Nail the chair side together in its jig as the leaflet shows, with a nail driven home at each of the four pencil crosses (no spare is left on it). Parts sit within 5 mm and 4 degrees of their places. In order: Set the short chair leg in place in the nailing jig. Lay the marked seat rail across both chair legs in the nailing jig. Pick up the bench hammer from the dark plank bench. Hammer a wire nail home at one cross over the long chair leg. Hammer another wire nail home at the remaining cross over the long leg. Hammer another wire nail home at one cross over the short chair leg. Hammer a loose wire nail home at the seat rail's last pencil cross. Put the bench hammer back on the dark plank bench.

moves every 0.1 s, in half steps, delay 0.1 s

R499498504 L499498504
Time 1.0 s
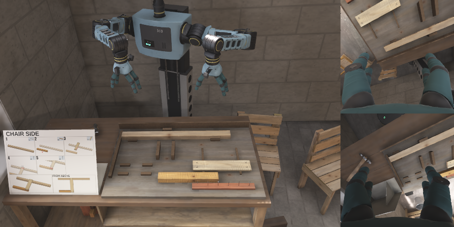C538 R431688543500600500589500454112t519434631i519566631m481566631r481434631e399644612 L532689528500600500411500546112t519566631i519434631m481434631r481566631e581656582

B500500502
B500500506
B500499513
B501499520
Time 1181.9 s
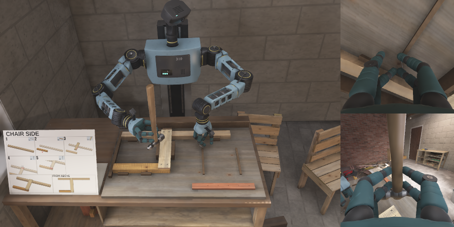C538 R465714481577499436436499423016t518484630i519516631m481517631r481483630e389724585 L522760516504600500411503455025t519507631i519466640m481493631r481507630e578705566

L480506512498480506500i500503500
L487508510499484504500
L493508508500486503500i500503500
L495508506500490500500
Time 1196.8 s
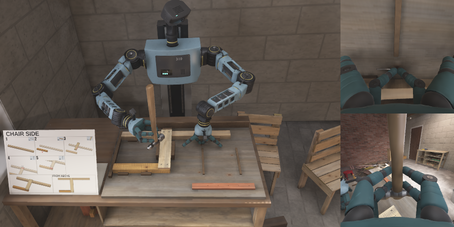C538 R465714481577499436436499423016t519484630i519516631m481517631r481483630e389724585 L520765516493600498400493504112t519592615i519407615m481493630r481507631e581709569

L509498502
L511500502
L516500503
L517498502
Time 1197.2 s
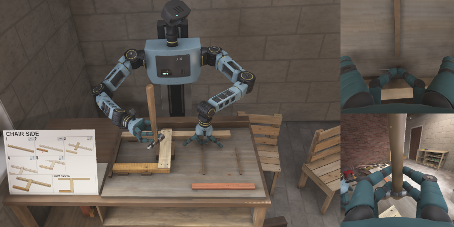C538 R465714481577499436436499423016t519484630i519516631m481517631r481483630e389724585 L521766516493600498401493508112t519592615i519407615m481493630r481507631e582709569

L518498500
L517498502
L519498503
L519498503
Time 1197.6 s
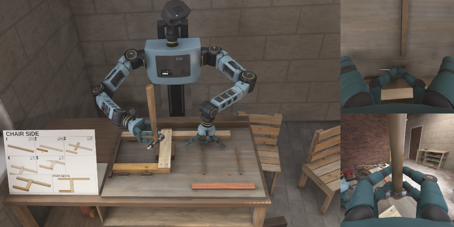C538 R465714481577499436436499423016t519484630i519516631m481517631r481483630e389724585 L525766515493600498401493508112t519592615i519407615m481493630r481507631e584709570

L518498500
L518500500
L518500500
L517498502
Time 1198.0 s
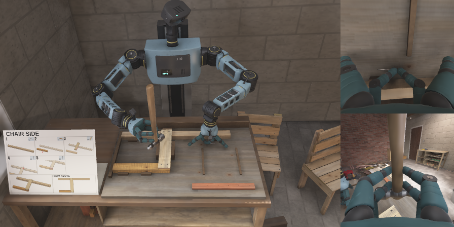C538 R465714481577499436436499423016t519484630i519516631m481517631r481483630e389724585 L528766515493600498401493508112t519592615i519407615m481493630r481507631e586709571

L517498502
L517498502
L517498502
L517498502
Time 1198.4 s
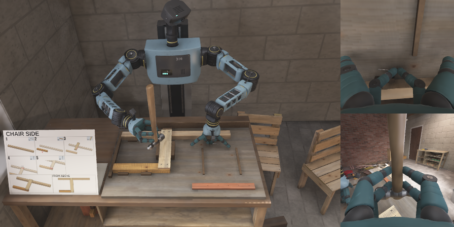C538 R465714481577499436436499423016t519484630i519516631m481517631r481483630e389724585 L531766515493600498401493508112t519592615i519407615m481493630r481507631e588709573

hold
hold
hold
hold
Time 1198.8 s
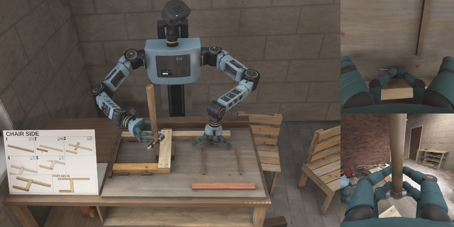C538 R465714481577499436436499423016t519484630i519516631m481517631r481483630e389724585 L533766515493600498401493508112t519592615i519407615m481493630r481507631e588709573

hold
L499498504500504500500
L498498506500508500500
L496498507500512500500
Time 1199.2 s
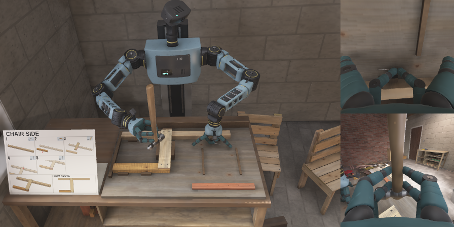C538 R465714481577499436436499423016t519484630i519516631m481517631r481483630e389724585 L533766515493600498401493509112t519592615i519407615m481493630r481507631e588709573

L496498507500514500500
L499498507500512500500
L500498506498510499500
L505500504
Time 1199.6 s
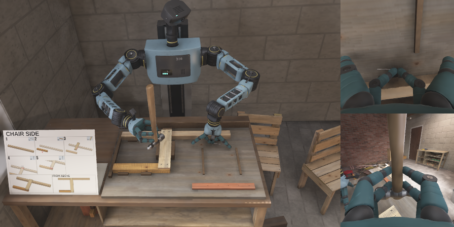C538 R465714481577499436436499423016t519484630i519516631m481517631r481483630e389724585 L532765516493600499402493517112t519592615i519407615m481493630r481507631e588709573

L509500502
L513498500
L517498499
L520498498
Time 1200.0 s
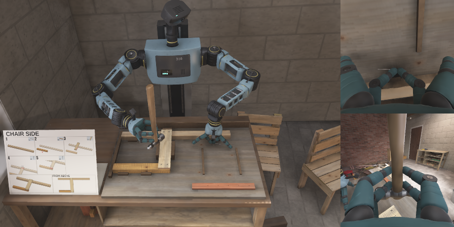C538 R465714481577499436436499423016t519484630i519516631m481517631r481483630e389724585 L534766516493600498402494519112t519592615i519407615m481493630r481507631e589708573

L520498498
L518498500
L517498499
L518498497
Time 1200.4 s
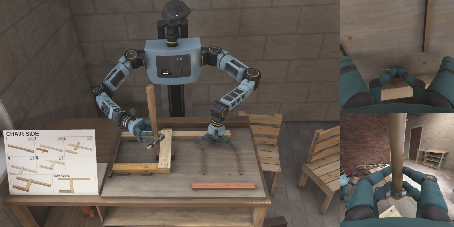C538 R465714481577499436436499423016t519484630i519516631m481517631r481483630e389724585 L537766515493600498402494518112t519592615i519407615m481493630r481507631e591708575

L518498497
L520498498
L518498500
L518498500
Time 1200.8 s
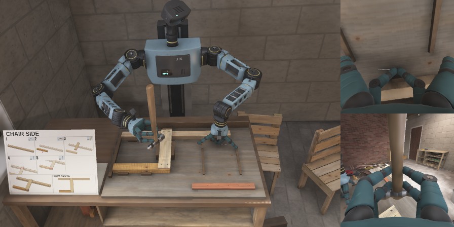C538 R465714481577499436436499423016t519484630i519516631m481517631r481483630e389724585 L541765514493600498402494518112t519592615i519407615m481493630r481507631e592708576

L517498499
L517500499
L515500497
L510498501
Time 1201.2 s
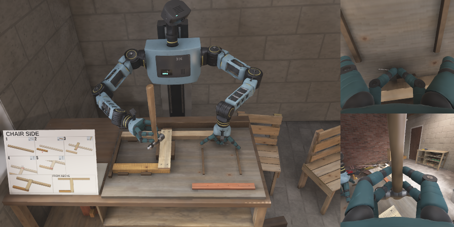C538 R465714481577499436436499423016t519484630i519516631m481517631r481483630e389724585 L543766513493600498402494518112t519592615i519407615m481493630r481507631e593708576

hold
hold
hold
hold
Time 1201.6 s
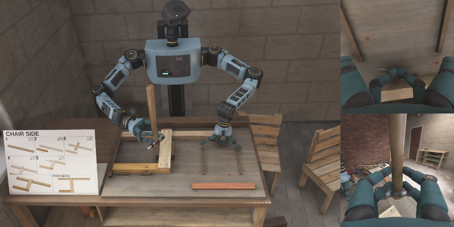C538 R465714481577499436436499423016t519484630i519516631m481517631r481483630e389724585 L544766513493600498402494518112t519592615i519407615m481493630r481507631e593708577

L499498504500508500500
L496498505500514500500
L495498506500518500500
L495498506500518500500
L499498504500516500500
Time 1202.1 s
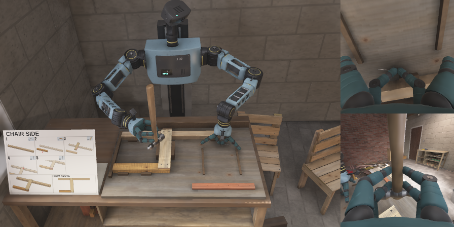C538 R465714481577499436436499423016t519484630i519516631m481517631r481483630e389724585 L544765514493600499404494526112t519592615i519407615m481493630r481507631e593708576

L503498503
L508500499
L511500496500502500500
L514498496
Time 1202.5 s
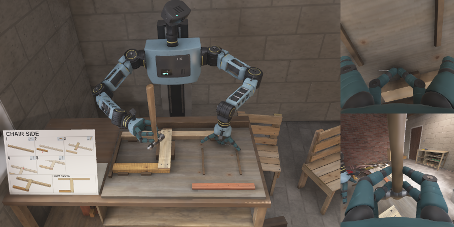C538 R465714481577499436436499423016t519484630i519516631m481517631r481483630e389724585 L544765514493600500405494532112t519592615i519407615m481493630r481507631e593708577

L515498495
L515498495
L516498493
L515498495
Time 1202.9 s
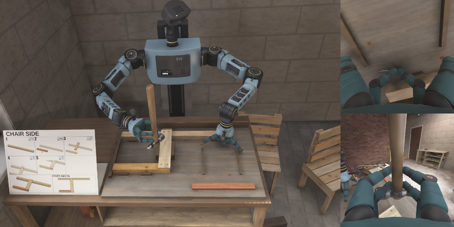C538 R465714481577499436436499423016t519484630i519516631m481517631r481483630e389724585 L547766512493600500406493532112t519592615i519407615m481493630r481507631e593708577

L515498495
L515498495
L516498493
L515498495
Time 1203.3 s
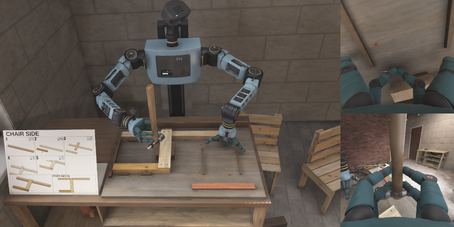C538 R465714481577499436436499423016t519484630i519516631m481517631r481483630e389724585 L550766511493600500406493532112t519592615i519407615m481493630r481507631e593708577

L514498496
L510498498
hold
hold
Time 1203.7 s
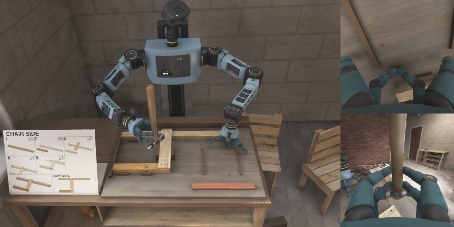C538 R465714481577499436436499423016t519484630i519516631m481517631r481483630e389724585 L552766509493600500406493532112t519592615i519407615m481493630r481507631e594708577

hold
L500496503
L500494503
L499492502
L499490502
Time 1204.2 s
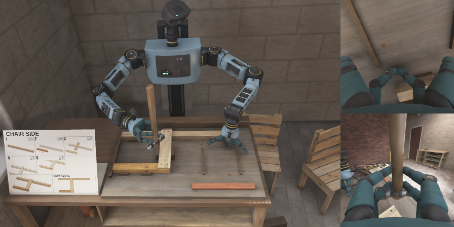C538 R465714481577499436436499423016t519484630i519516631m481517631r481483630e389724585 L552765509493600500406493532112t519592615i519407615m481493630r481507631e594708577

L495490503499498502500
L491490508499496502500
L487492512500492500500
L484492515500492500500e498490496
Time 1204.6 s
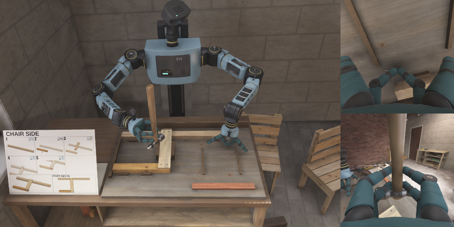C538 R465714481577499436436499423016t519484630i519516631m481517631r481483630e389724585 L551763510493600499405493530112t519592615i519407615m481493630r481507631e594707577

L483492517500492500500e498490496
L485492514500492500500e500496500
L491494511
hold
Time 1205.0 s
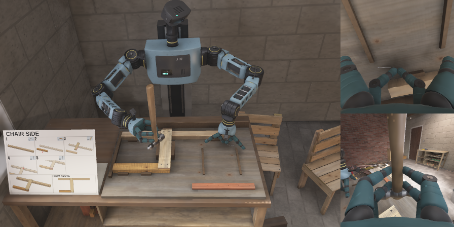C538 R465714481577499436436499423016t519484630i519516631m481517631r481483630e389724585 L548762512493600499404493526112t519592615i519407615m481493630r481507631e594706577

hold
hold
L499504504500508500500
L499508507500516500500
L498512509500522500500
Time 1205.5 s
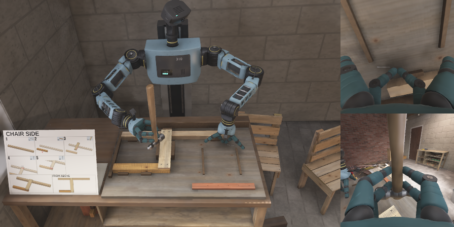C538 R465714481577499436436499423016t519484630i519516631m481517631r481483630e389724585 L548763512493600499404493528112t519592615i519407615m481493630r481507631e594706577

L501510508500522500500
L502508507500516500500
L505506504
L504504501
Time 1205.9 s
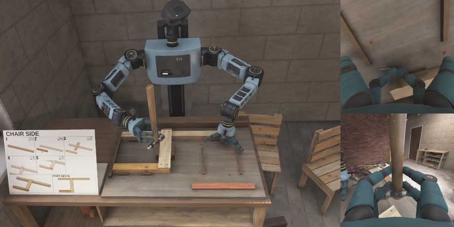C538 R465714481577499436436499423016t519484630i519516631m481517631r481483630e389724585 L548765513493600500408493539112t519592615i519407615m481493630r481507631e594707577

L506502500
L508500499
L511498499
L513498498
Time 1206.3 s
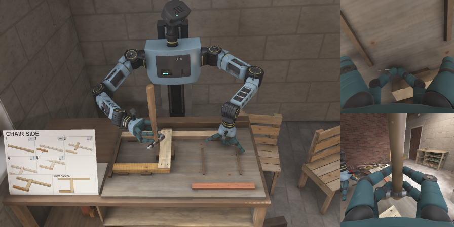C538 R465714481577499436436499423016t519484630i519516631m481517631r481483630e389724585 L550766513493600500408493539112t519592615i519407615m481493630r481507631e594707578

L514498496
L514498496
L517498496
L517498496
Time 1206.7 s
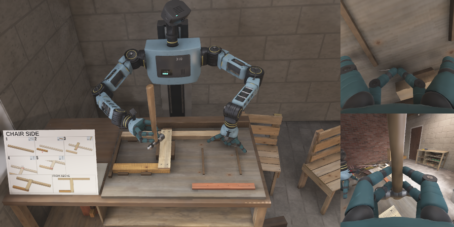C538 R465714481577499436436499423016t519484630i519516631m481517631r481483630e389724585 L552766511493600500408493539112t519592615i519407615m481493630r481507631e595707578

L517498496
L515498497
L515498497
L514498496
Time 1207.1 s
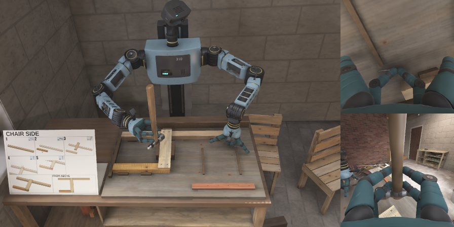C538 R465714481577499436436499423016t519484630i519516631m481517631r481483630e389724585 L555765510493600500408493539112t519592615i519407615m481493630r481507631e595707578

L514498496
hold
hold
Rt500524488m500463476
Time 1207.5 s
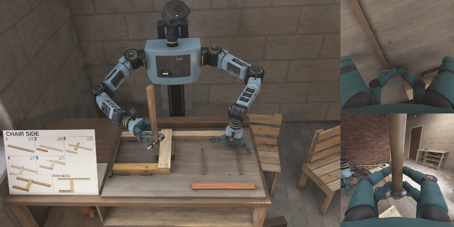C538 R465714481577499436436499423016t519484630i519516631m481517631r481483630e389724585 L557765510493600501408493539112t519592615i519407615m481493630r481507631e595707578

hold
hold
L499500504500504500500
L498500506500510500500
L496498507500514500500
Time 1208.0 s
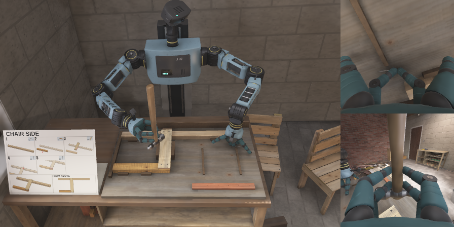C538 R465714481577499436436499423016t518484630i519516631m481517631r481483630e389724585 L557766510493600501409493541112t519592615i519407615m481493630r481507631e595707578

L496498507500514500500
L499498504500510500500
L503498503500506500500
L508498499
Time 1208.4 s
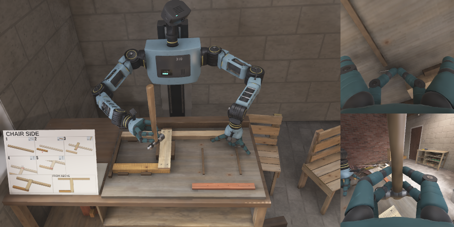C538 R465714481577499436436499423016t518484630i519516631m481517631r481483630e389724585 L557766510493600501412493547112t519592615i519407615m481493630r481507631e595707578

L510498498
L514498496
L514498496
L515498495
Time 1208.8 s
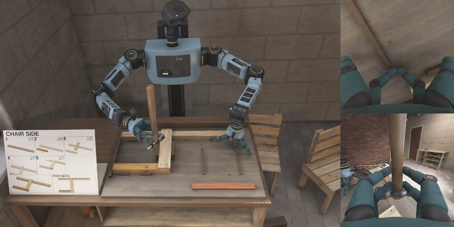C538 R465714481577499436436499423016t518484630i519516631m481517631r481483630e389724585 L559766509493600501412493548112t519592615i519407615m481493630r481507631e595707578

L515498495
L515498495
L514498496
L514498496
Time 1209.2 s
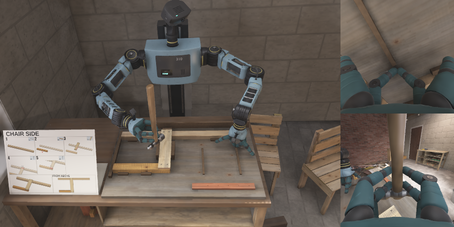C538 R465714481577499436436499423016t518484630i519516631m481517631r481483630e389724585 L562766508493600501412493548112t519592615i519407615m481493630r481507631e595707578

L513498498
L508498499
hold
hold
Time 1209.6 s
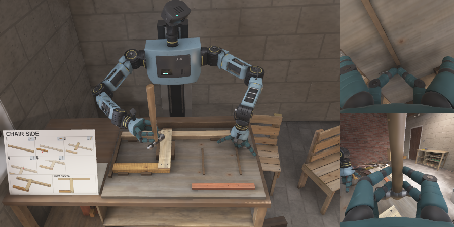C538 R465714481577499436436499423016t518484630i519516631m481517631r481483630e389724585 L564766507493600501412493548112t519592615i519407615m481493630r481507631e595707578

hold
hold
L500498503499492502500
L500498503499484502500
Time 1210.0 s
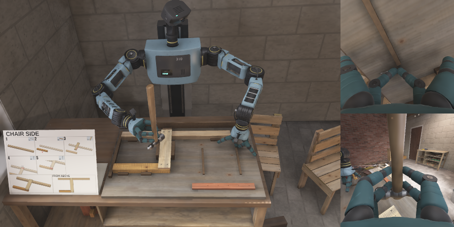C538 R465714481577499436436499423016t518484630i519516631m481517631r481483630e389724585 L564766507493600501412493547112t519592615i519407615m481493630r481507631e595707578

L503498503500482500500
L506498502500486500500
L508498499
L511498499
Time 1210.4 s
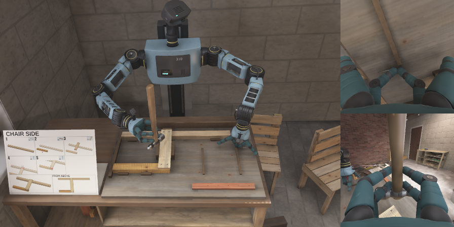C538 R465714481577499436436499423016t518484630i519516631m481517631r481483630e389724585 L564766507492600500408493539112t519592615i519407615m481493630r481507631e596707579

L514498499
L514498499
L515498497
L515498497
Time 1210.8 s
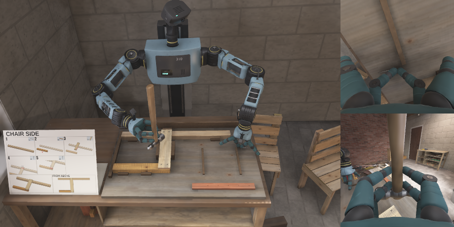C538 R465714481577499436436499423016t518484630i519516631m481517631r481483630e389724585 L567766506492600500408493538112t519592615i519407615m481493630r481507631e596707579

L515498497
L514498499
L510498501
L504498501
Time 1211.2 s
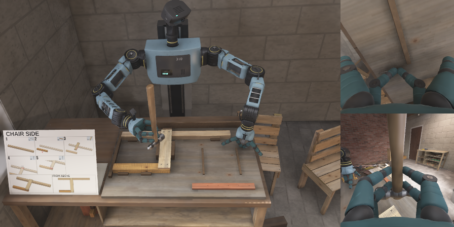C538 R465714481577499436436499423016t518484630i519516631m481517631r481483630e389724585 L570766505492600500408493539112t519592615i519407615m481493630r481507631e596707579

hold
hold
hold
hold
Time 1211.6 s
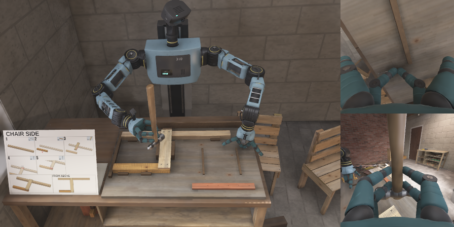C538 R465714481577499436436499423016t518484630i519516631m481517631r481483630e389724585 L570766505492600500408493538112t519592615i519407615m481493630r481507631e596707579

hold
L500498503498490499500
L502498504498482499500
L505498504500480500500
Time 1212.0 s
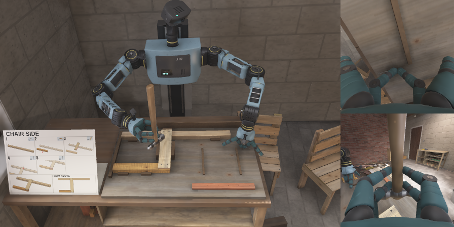C538 R465714481577499436436499423016t518484630i519516631m481517631r481483630e389724585 L570766505493600500406493534112t519592615i519407615m481493630r481507631e596707579

L506498502500484500500
L507498501500490500500
L510498501
L510498501
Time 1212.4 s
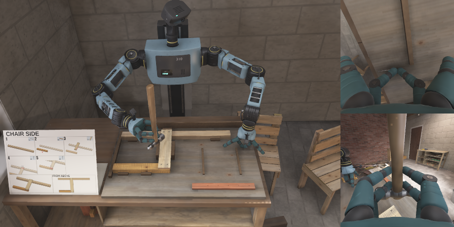C538 R465714481577500436436499423016t518484630i519516631m481517631r481483630e389724585 L571766505493600499404493527112t519592615i519407615m481493630r481507631e597707580

L510498501
L510498501
L510498501
L510498501
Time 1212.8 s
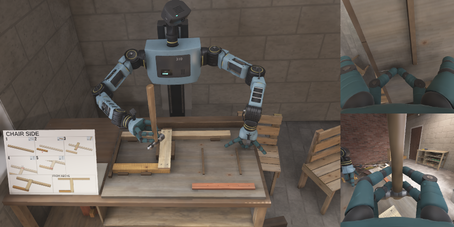C538 R465714481577499436436499423016t518484630i519516631m481517631r481483630e389724585 L573766505493600499404493527112t519592615i519407615m481493630r481507631e597707580

L510498501
hold
hold
hold
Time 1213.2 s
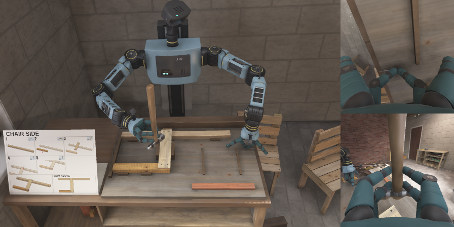C538 R465714481577500436436498423016t518484630i519516631m481517631r481483630e389724585 L575766504493600499404493527112t519592615i519407615m481493630r481507631e597707580

hold
hold
L500498503
hold
L502498501
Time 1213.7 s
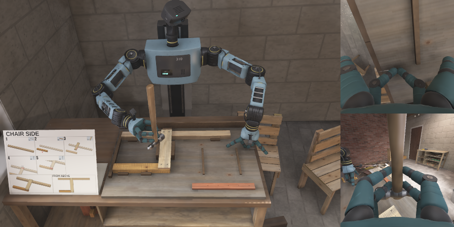C538 R465714481577499436436499423016t518484630i519516631m481517631r481483630e389724585 L575766504493600499404493527112t519592615i519407615m481493630r481507631e597707580

L503498503
L503498503
L503498503
L503498503
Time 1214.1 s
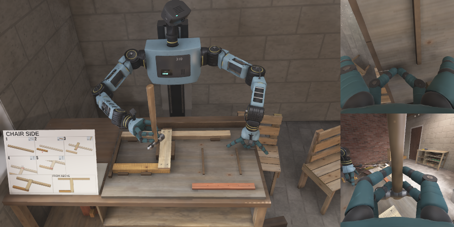C538 R465714481577500436436499423016t518484630i519516631m481517631r481483630e389724585 L575766504493600499404493527112t519592615i519407615m481493630r481507631e597707580

L503498503
L503498503
L503498503
hold
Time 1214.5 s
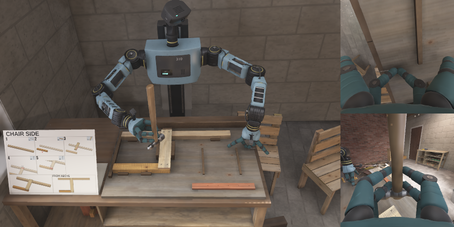C538 R465714481577499436436499423016t518484630i519516631m481517631r481483630e389724585 L576766504493600499404493527112t519592615i519407615m481493630r481507631e597707580

hold
hold
L497498503
hold
L495498503
